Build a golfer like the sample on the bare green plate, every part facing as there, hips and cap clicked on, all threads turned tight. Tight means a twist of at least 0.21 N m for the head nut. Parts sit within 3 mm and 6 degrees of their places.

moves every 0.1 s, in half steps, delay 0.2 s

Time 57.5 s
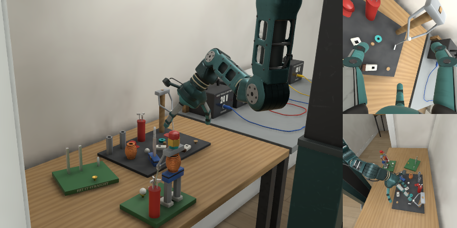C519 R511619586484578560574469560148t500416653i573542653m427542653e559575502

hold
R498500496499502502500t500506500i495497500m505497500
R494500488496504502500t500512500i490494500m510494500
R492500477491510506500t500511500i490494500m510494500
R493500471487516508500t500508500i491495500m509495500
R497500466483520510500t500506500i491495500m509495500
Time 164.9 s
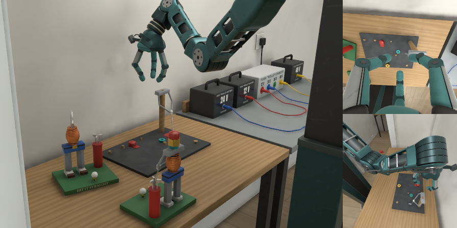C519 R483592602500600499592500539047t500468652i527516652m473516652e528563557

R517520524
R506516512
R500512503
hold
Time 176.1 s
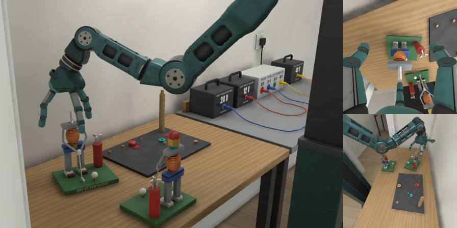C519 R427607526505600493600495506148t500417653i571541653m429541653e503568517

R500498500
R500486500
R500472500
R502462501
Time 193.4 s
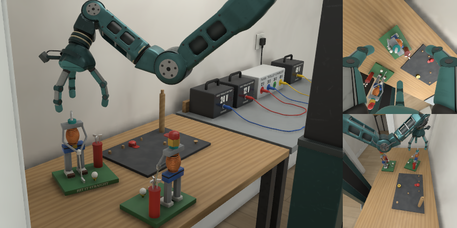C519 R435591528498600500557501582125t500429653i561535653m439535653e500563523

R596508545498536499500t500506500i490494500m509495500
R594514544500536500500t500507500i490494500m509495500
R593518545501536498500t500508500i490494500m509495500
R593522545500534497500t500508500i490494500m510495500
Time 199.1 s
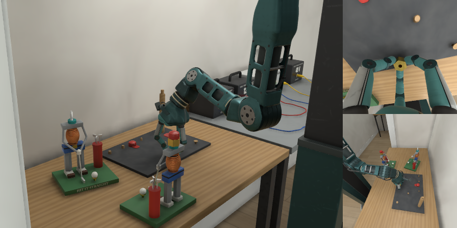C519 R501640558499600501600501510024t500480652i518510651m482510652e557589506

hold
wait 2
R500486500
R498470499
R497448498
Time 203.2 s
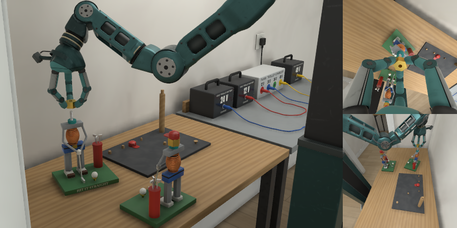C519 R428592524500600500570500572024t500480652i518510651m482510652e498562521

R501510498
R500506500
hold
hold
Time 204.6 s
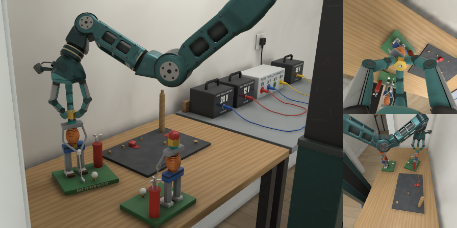C519 R428599524500600500569500572024t500480652i517510651m482510652e500564520

R502500501500598500500
R502500501500596500500t500506498i494497498m507495497
R502500501500564500500t500502499i498499499m502498499
R502500501500520500500t500499500i501500500m499500500
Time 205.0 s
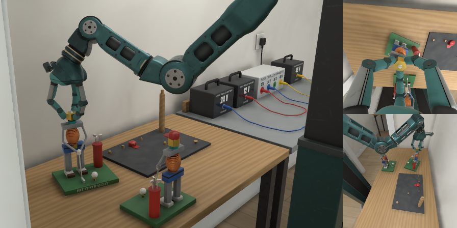C519 R428600524500600499595500532024t500480652i517510651m482510652e504569517

R502500501501464498500t500499500m499501500
R502500501503420500500t500498500i502501500m498501500
R500500500500400500500t500498500i502501500m498501500
R500500500499396502500t500498500
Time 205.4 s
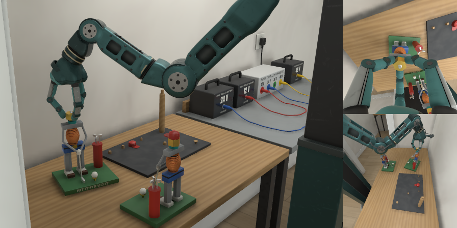C519 R428600525500600499599500515027t500478652i518511651m481511652e504569515

R499500502499394502500t500498500
R497500500499394502500t500502500i500500501m502499500
R497498500499396502500t500505500i498499501m504498500
R500498500500404500500i497498501
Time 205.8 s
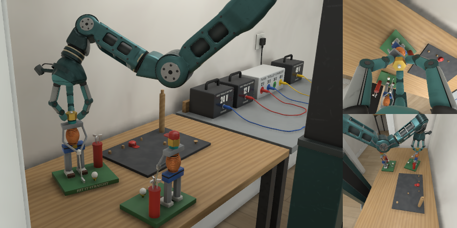C519 R428600525500600500562500578031t500475652i520512651m479512652e500564521

R500498500500436500500t500501499i498499499m502499499
R500498500498480499500t500504497i495497497m505497497
R502500501500536500500t500508496i491495495m509495495
R502500501500580500500
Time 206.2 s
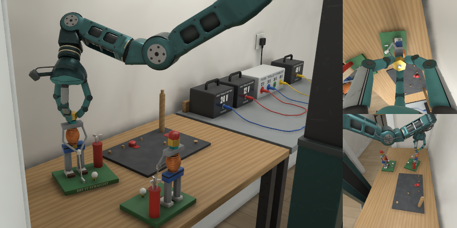C519 R428600524500600500503500600026t500478653i519511653m482511652e491553524

R502498501500600500500
R502498501500606500500t500506498
R500498500500606500500
R500498500500606500500i493496497
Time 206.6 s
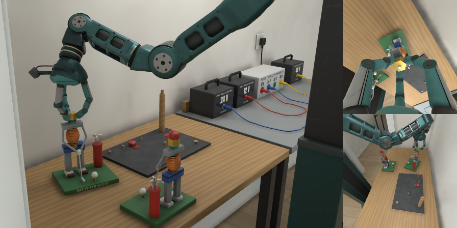C519 R428600525500600500546500589024t500479651i517510651m482510651e497561522

R500498500500604500500
R501498498502598501500t500505498i495497498m507496497
R500498500502564501500t500502499i498499499m502499499
R500498500500520500500t500499500i501500500m499500500
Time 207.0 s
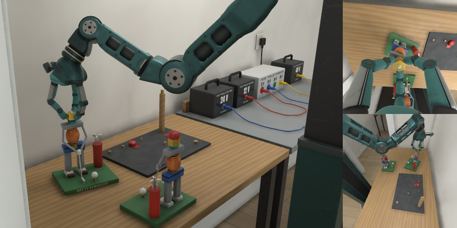C519 R428600525500600499595500532024t500479651i517510651m482510651e504568517

R500500500500464500500t500498500m499501500
R500500500500420500500t500498500i501501500m499501500
R502500501500400500500t500498500i502501500m498501500
R500500500500396500500
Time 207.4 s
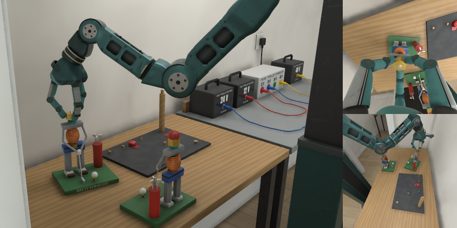C519 R428600525500600500599500515027t500478652i518511652m481511652e505570515

R500500500500396500500t500499500i502501500
R499500502499396502500t500501501i499499501m501499501
R499500502499396502500t500503501i497498501m503498501
R500498500500402500500t500504501
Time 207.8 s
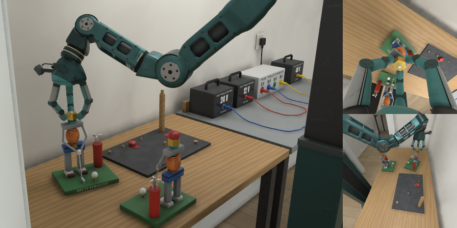C519 R428600524500600500563500578031t500476652i520512652m479512652e499564521

R498498499500436500500t500503499i497498499m503498499
R498500499498480499500t500506497i493496496m507496496
R500500500500536500500t500507496i490494495m509495495
R502498501500580500500t500505498i493496497m507496497
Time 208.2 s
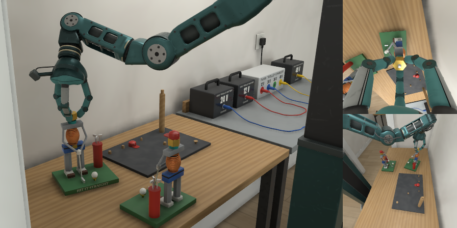C519 R428600525500600500503500600026t500478653i519511653m482511653e491553524

R502498501500600500500
R500498500500604500500t500505498i493496497m507496497
R501498498500606500500t500507497i492495496m508495496
R501498498500604500500i491495496m509495496
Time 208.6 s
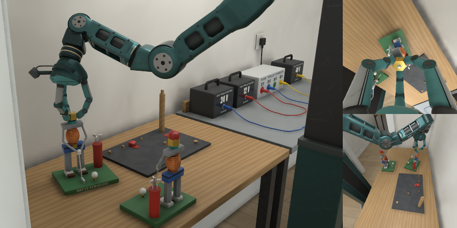C519 R428600525500600500546500589024t500479652i517510652m482510652e497561522

R500498500500604500500t500508497i490495495m510494495
R500498500500598500500t500506498i493496497m508496497
R498498499502564501500t500502499i498499499m503498499
R498498499502520501500t500499500i501500500m499500500
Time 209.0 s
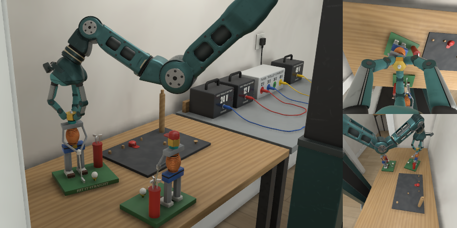C519 R428600525500600499595500532024t500479652i517510652m482510652e504569517

R500500500500464500500t500498500i501501500
R500500500500420500500t500498500i501501500m499501500
R500502500500400500500t500497500i502501500m498501500
R500500500500396500500t500497500m497502500
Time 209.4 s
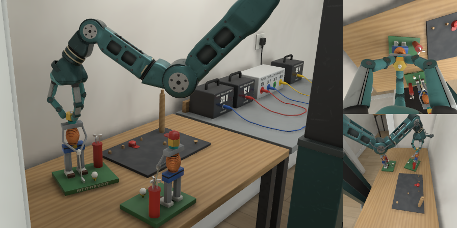C519 R428600525500600500599500515027t500478652i519511652m481511652e505570515

R502500501500396500500t500498500i502501500m498501499
R500500500500396500500t500502500i498499500m503499500
R499500502498396499500t500504500i497498500
R499498502497402500500t500504500
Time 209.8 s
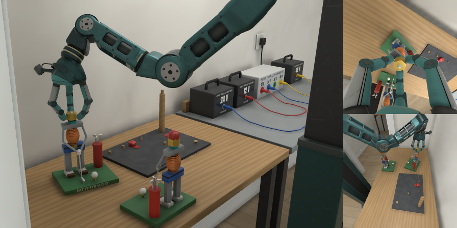C519 R428600525500600500563500578033t500475652i521512652m478512652e500564521

R500498500497436500500t500501500i497499499m502499499
R500500500500480500500t500504498i494496497m506496497
R500500500500536500500t500507497i490494496m509495496
R500500500500580500500t500505498i493496497m506496497
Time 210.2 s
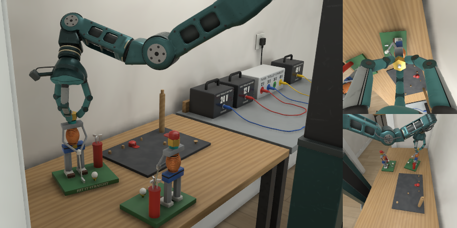C519 R428600525500600499503501600027t500478652i518511652m481511652e491553524

R501498498500600500500
R501498498500604500500t500505498
R500500500500604500500t500506498i493496497m507496497
R498500499500604500500t500507497i492495496m508495496
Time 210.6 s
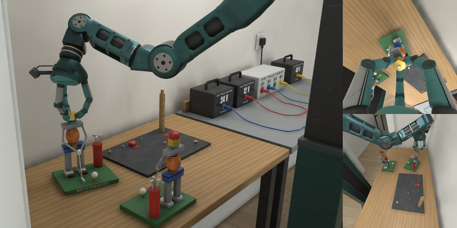C519 R428600525500600499546500589024t500478652i517510652m483510652e497561522

R498498499500604500500t500508497i491495496m509495496
R498498499500598500500t500506498i493496497m507496497
R498498499500564500500t500502499i498499499m502499499
R498498499502528501500t500499500i501500500m499500500
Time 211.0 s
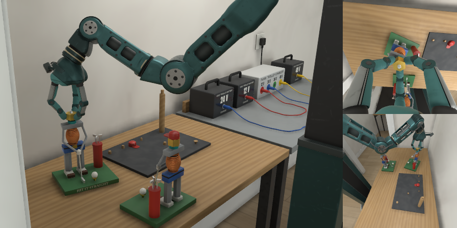C519 R428600525500600499595500533024t500479652i517510652m483510652e504569517

Rt500498500m499501500
Rt500498500i501501500m499501500
Rt500497500i502501500m498501500
hold
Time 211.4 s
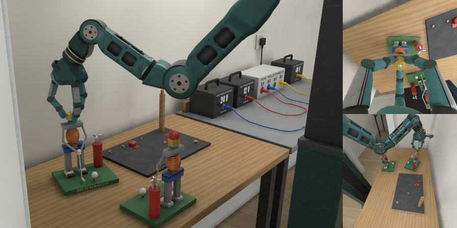C519 R428600525499600500600501503027t500478652i518511652m481511652e505570514

R500502500500492497500
R502502501500458497500t500499500i502501500m499501500
R502500501500420500500i503501500
R502500501499400502500t500499500m499501500
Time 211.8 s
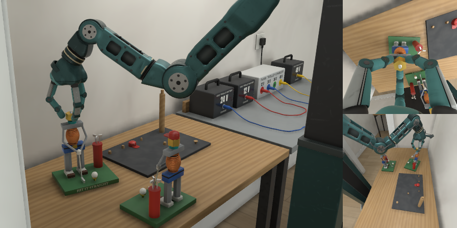C519 R428600524500600500600500509032t500475652i520512652m479512652e505570514

R499500502499396502500
R499500502500396500500
R499500502500396500500t500502500i498499500m502499500
R500500500500396500500t500504500i496498500m504498500
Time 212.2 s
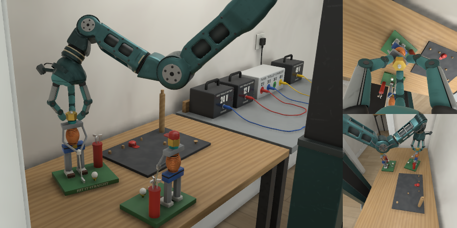C519 R428600525500600500570500572035t500474652i522513652m478513652e501566519

R498498499499402502500i496498500
R498498499499436502500t500504500i496498500m504498500
R500498500500480500500t500501500i498499499m502499499
R500500500500536500500t500504498i494497497m506496497
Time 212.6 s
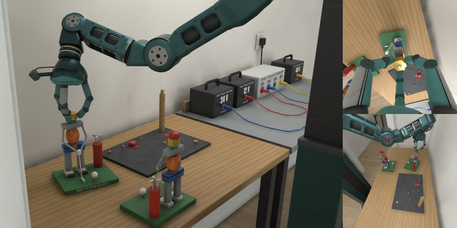C519 R428600525499600500505500600028t500477652i519511652m481511652e493555523

R500500500500580500500t500505498i493496497m507496497
R500500500500602500500m508496497
R500500500500606500500t500506498
R500500500500604500500i493496497m509495496
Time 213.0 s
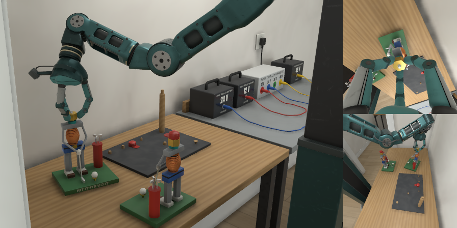C519 R428600525500600500538500593025t500479652i517510651m482510652e495558523

R500500500500604500500t500507497i492495496m510494495
R500500500500604500500t500508497
R498500499500598500500t500506497i494496497m508495496
R498500499500564500500t500502499i498499499m503498499
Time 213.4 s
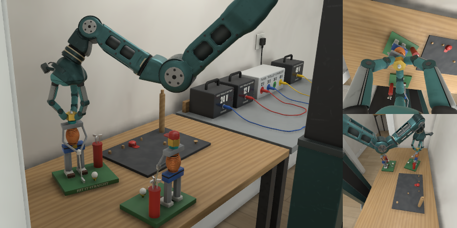C519 R428600525500600500591500541024t500479652i516509651m482510652e503567518

R498500499500520500500t500499500i501500500m499500500
R499500502500464500500t500498500i501501500m499501500
R499500502500420500500t500498500i501501500m498501500
R500502500500400500500t500497500i501501500m498501500
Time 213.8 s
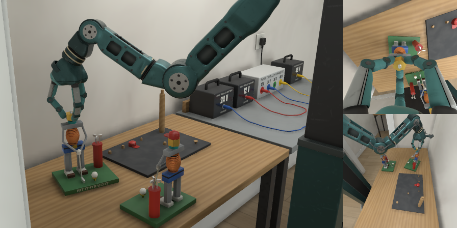C519 R428600524500600500600500508027t500478652i518510652m481511652e505570514

R500500500500396500500t500498500i502501500m498501500
R500500500499396502500i503501500m498501500
R499500502499396502500t500501501i498499501m502499500
R499500502500396500500t500503501m504498500
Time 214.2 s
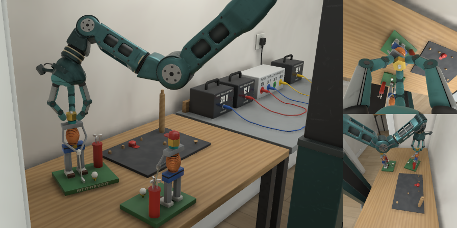C519 R428600525500600500570500572031t500475652i520511652m479512652e501566519

R500498500500402500500t500504500i497498500
R500498500498436499500t500501500i498499499m501499500
R500500500498480499500t500504498i494497497m505497498
R500500500500536500500t500506497i490495495m509495495
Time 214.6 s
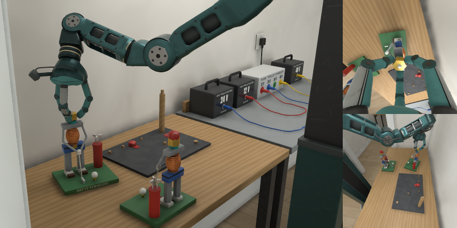C519 R428600525500600500506500600027t500477653i518511653m481511653e493555523

R500500500502580501500t500505498i493496497m507496496
R500498500500600500500
R500498500500604500500i493496497m507496497
R500500500500604500500t500506498i492495496m508495496
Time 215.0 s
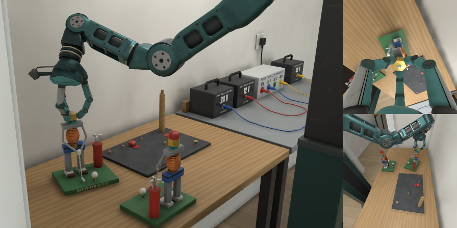C519 R428601525500600500538500593024t500478652i517510652m482510652e495558523

R500498500500606500500t500507497i491495495m509495495
R500498500500604500500m510494495
R500498500500598500500t500505498i493496497m507496497
R500498500502564501500t500501499i498499499m502499499
